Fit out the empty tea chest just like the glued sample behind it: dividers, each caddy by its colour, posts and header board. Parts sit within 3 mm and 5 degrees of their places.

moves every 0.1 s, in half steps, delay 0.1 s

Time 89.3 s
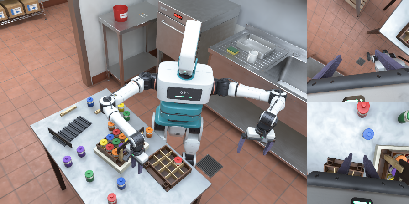C543 R490820452500600500430500571042e450756515 L648790463500600500401500510128e688744523

R421514463e499506502
R445528475499498502500
R470538487
R490532493
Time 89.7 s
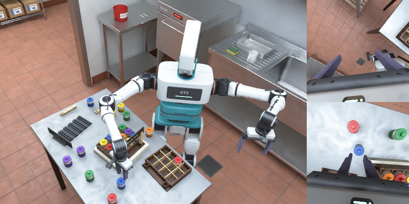C543 R473824444501600501428500570042e450757515 L648790463500600500401500510128e688744523

R498518499
hold
R500500500
hold
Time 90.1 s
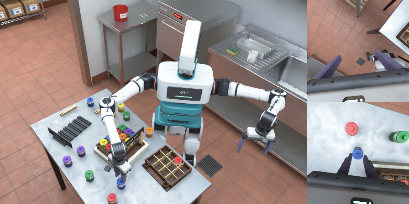C543 R471828444500600500428500570042e450759515 L648790463500600500401500510128e688744523

R500502500
R500512500
R500524500
R501530498
R500526500498500499460
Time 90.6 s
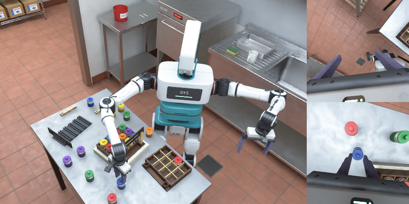C543 R471831444500600500428500570042e450760515 L648790463500600500401500510128e688744523

R500516500498500499460
R500504500500500500460
R500500500500500500462
hold
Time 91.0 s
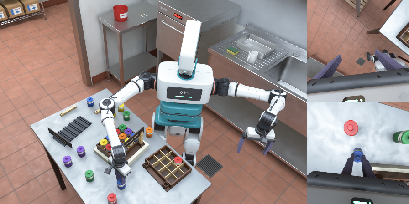C543 R471834443500600500428500570017e450762515 L648790463500600500401500510128e688744523

R500500500
hold
hold
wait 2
R500486500
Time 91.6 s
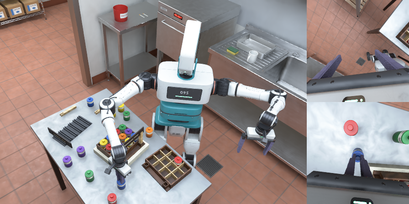C543 R471834443500600500428500570017e450762516 L648790463500600500401500510128e688744523

R503470499
R512452501
R527446503
R553454507502502501500
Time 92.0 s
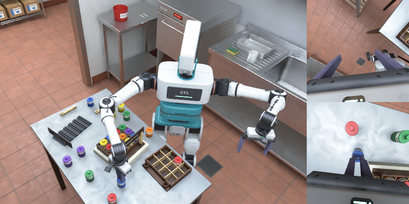C543 R472829444500600500429501570017e450760516 L648790463500600500401500510128e688744523

R578468509502504501500
R598476508
R609478511500504500500
R615478512
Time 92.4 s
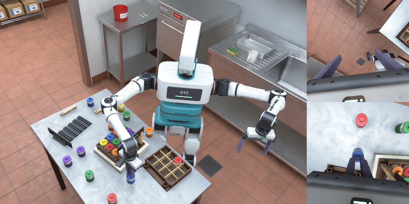C543 R488821445500600500430500571017e454756512 L648790463500600500401500510128e688744523

R615478512501504498500
R612478513501504498500
R612478513500504500500
R612480513498504499500
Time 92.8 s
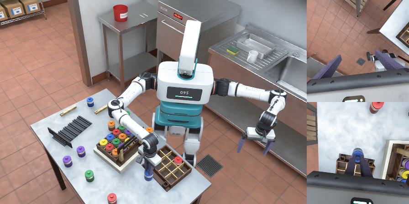C543 R513816448500600500432499573017e465754505 L648790463500600500401500510128e688744523

R606482511498504499500
R590488510501504498500
R572498508
R548520504498502499500
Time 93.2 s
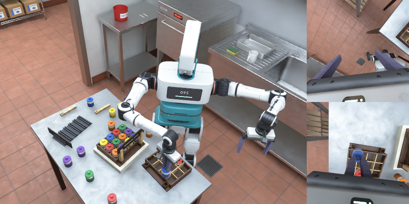C543 R535812450499600500434499576017e479752499 L648790463500600500401500510128e688744523

R528540502
R512542501
R504532501
R500516500
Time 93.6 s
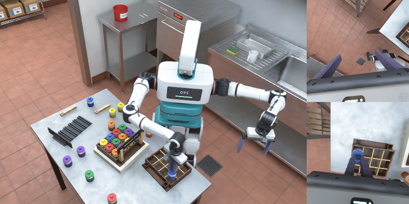C543 R543819451500600500435500576017e484755498 L648790463500600500401500510128e688744523

hold
hold
hold
R497500501502500501500
R497502501
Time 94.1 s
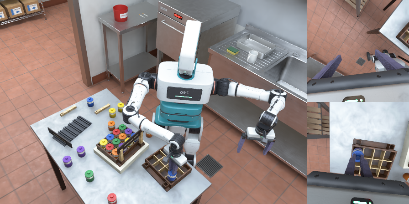C543 R543821451500600500435500576017e484756498 L648790463500600500401500510128e688744523

R500506500
R500512500
R500516500
R500516500
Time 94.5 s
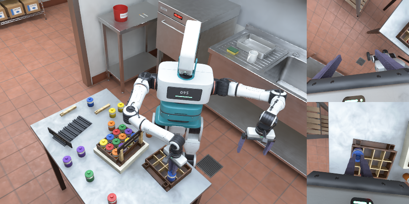C543 R542822451499600500435499576017e484757497 L648790463500600500401500510128e688744523

R500516500e500500500
R500514500
R500508500
hold
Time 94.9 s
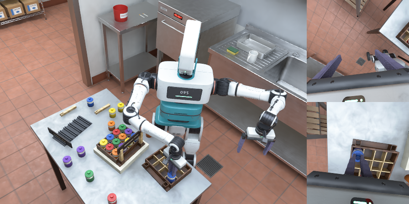C543 R542826451499600500435499576017e484758497 L648790463500600500401500510128e688744523

hold
hold
R500512500
R500524500
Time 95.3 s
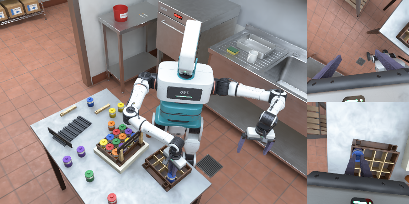C543 R542827451499600500435500576017e484758498 L648790463500600500401500510128e688744523

R500526500
R500518500501500498515
R500510500
hold
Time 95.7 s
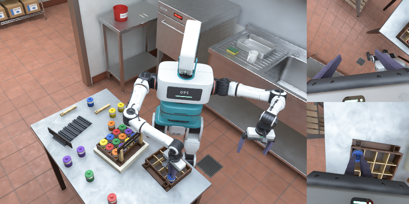C543 R542831451500600501435499576017e484761498 L648790463500600500401500510128e688744523

hold
hold
hold
R500484500
R500466500500500500510
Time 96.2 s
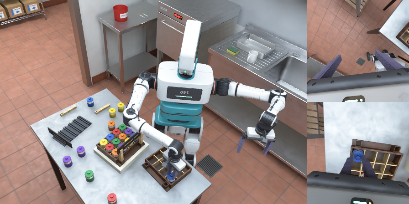C543 R542831451500600501435499576032e484761498 L648790463500600500401500510128e688744523

R500450500
R497444498
R480456491499498502500
R460474485498494503500
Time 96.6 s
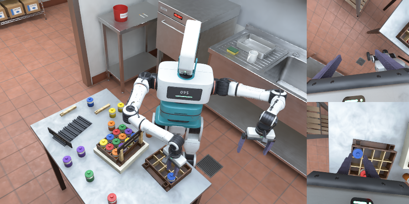C543 R541821450500600500435500576042e483756498 L648790463500600500401500510128e688744523

R436490476497492505500
R416498467494490506500
R399502461493488507500
R388504456493486507500
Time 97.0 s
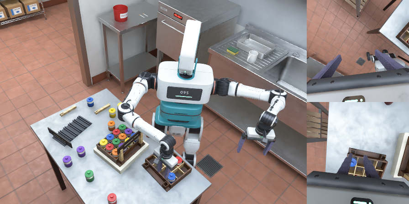C543 R526819445497600497430500571042e477754500 L648790463500600500401500510128e688744523

R384504453493486507500
R384502453492486509500
R386502454490486508500
R384502453490486508500
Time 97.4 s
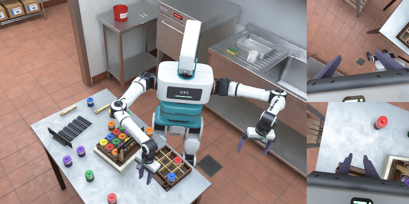C543 R501819435492599490423500563042e467754504 L648790463500600500401500510128e688744523

R383502455490486508500
R386502454491486506500
R392502456491486506500
R403504461491488506500
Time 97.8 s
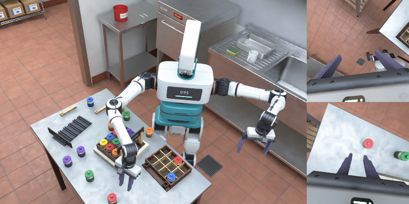C543 R476820425489598483416500555042e460755508 L648790463500600500401500510128e688744523

R425516468492490504500
R448528477495494504500
R473534487
R491530496499498502500
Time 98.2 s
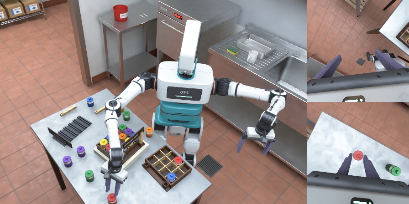C543 R461824419488597478413500549042e459757508 L648790463500600500401500510128e688744523

R498518499
hold
R500500500
hold
R500502500
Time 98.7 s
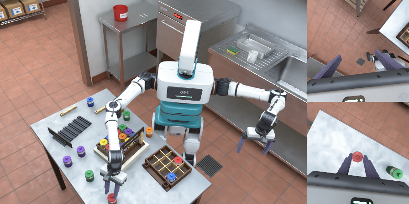C543 R461827419487597478413500549042e460759508 L648790463500600500401500510128e688744523

R500512500
R500524500497500501500
R500528500
R500526500500502500460
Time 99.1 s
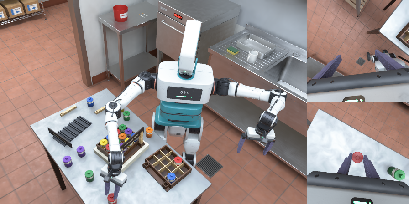C543 R461831419487596477413500549042e459761508 L648790463500600500401500510128e688744523

R501516498500502500460
R503506499500500500460
hold
R499500502500500500462
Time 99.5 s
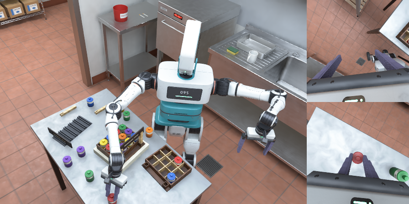C543 R461834419487596477413500549027e459762508 L648790463500600500401500510128e688744523

hold
hold
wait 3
R500482500
R502466501
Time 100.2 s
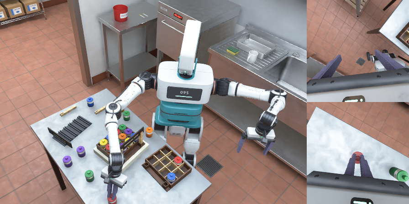C543 R461834419487596477413500549017e459762508 L648790463500600500401500510128e688744523

R512450511
R525446527
R544456549500502500500
R562474569
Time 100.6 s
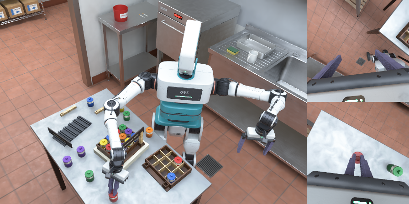C543 R463824421487596477413500549017e456758511 L648790463500600500401500510128e688744523

R575482582501502498500
R583482592504504498500
R586482594503504499500e482482519
R586484594503504499500
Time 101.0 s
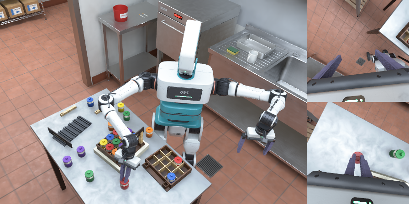C543 R479819438486596477414500551017e448755518 L648790463500600500401500510128e688744523

R586484594
R584484593504504498500
R586484594501504498500
R587484593501504498500
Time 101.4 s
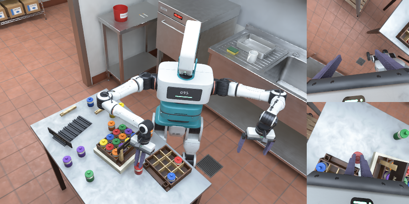C543 R497815458486596477415500553017e447752519 L648790463500600500401500510128e688744523

R587482593503504499500
R584484590503504499500e541476468
R576488580
R562498569503502499500
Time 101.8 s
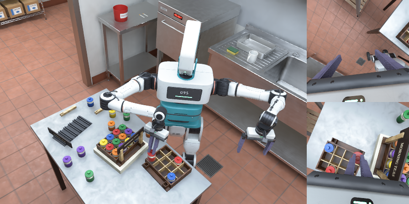C543 R515812478485596477417500556017e453748514 L648790463500600500401500510128e688744523

R545520547
R529540529
R514544515501502498500
R504534505
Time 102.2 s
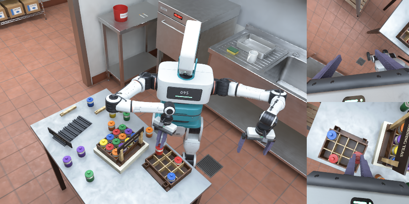C543 R525815489485596478418500557017e461748508 L648790463500600500401500510128e688744523

R502520501
hold
R500500500
hold
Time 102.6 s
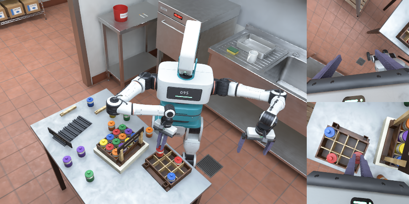C543 R526820490485597479418500557017e461751508 L648790463500600500401500510128e688744523

hold
R500504500500498500500
R498510499
R498514499
R500514500
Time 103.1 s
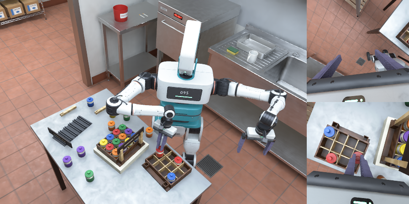C543 R526822490485597479417500556017e461751508 L648790463500600500401500510128e688744523

R500516500
R500518500
R500516500
R500514500
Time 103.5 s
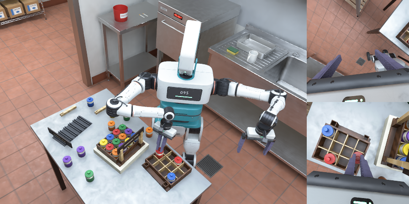C543 R526825490485597479417500557017e461753508 L648790463500600500401500510128e688744523

R502508501
hold
R500500500
hold
R500502500
